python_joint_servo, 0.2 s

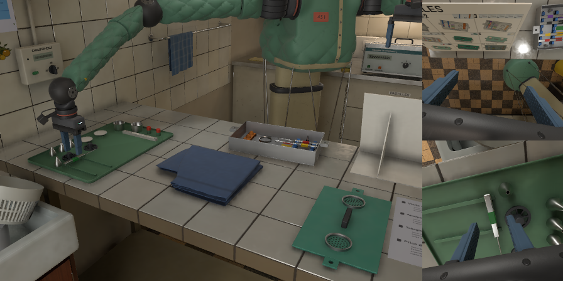R joints 78 87 -110 55 -71 63 4, 474 -1090 56, 0 0 -100, -65 -76 0, 47. L joints 93 32 -82 114 -84 98 -151, 657 4 397, 0 0 -100, -81 -59 0, 110. Torso joints 857. Base. Camera 1707 -850 589, -90 18 -40, 20 98 0
right.servo_j([1.353, 1.527, -1.914, 0.955, -1.231, 1.104, 0.063])
right.gripper.move(0.047)
left.servo_j([1.626, 0.555, -1.428, 1.990, -1.463, 1.704, -2.633])
left.gripper.move(0.110)
torso.move(0.857)
base.move(0.000, 0.000, 0.000)

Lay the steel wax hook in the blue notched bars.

right.servo_j([1.328, 1.511, -1.921, 0.938, -1.203, 1.083, 0.064])
right.gripper.move(0.024)
